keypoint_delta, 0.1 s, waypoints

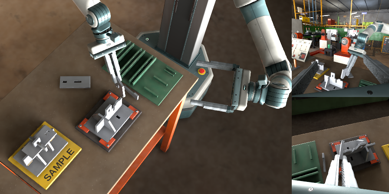R -12 1317 792, 28 84 -47, -87 1 -50, 8. L 255 1131 677, -98 7 19, 17 -19 97, 128. Camera 1477, 7 88 48, 100 -8 0

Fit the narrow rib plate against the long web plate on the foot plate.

R469491453513498514531498514 L500500500500500500500500500
